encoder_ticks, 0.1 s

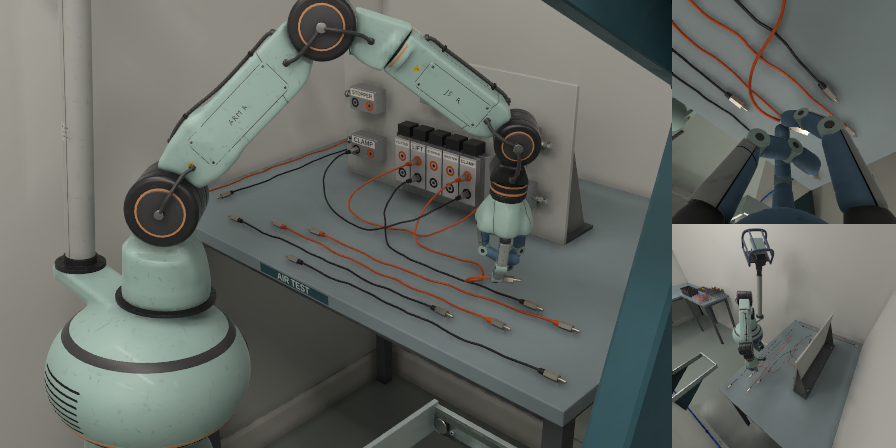R joints 43 32 90 11 57 26, 380 -345 78, -2 9 -100, 25 -96 -10, 14, tips 0 28 101, 8 0 143, -9 2 143. Torso joints 249. Base. Camera -644 -1115 778, 59 68 -43, 74 -67 -4
2536,2407,3073,2176,2693,2346,14,0,28,101,8,0,143,-9,2,143,249,0,0,2048

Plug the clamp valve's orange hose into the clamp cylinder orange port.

2502,2326,3193,2162,2645,2313,0,0,28,102,-3,0,137,3,0,136,249,0,0,2048
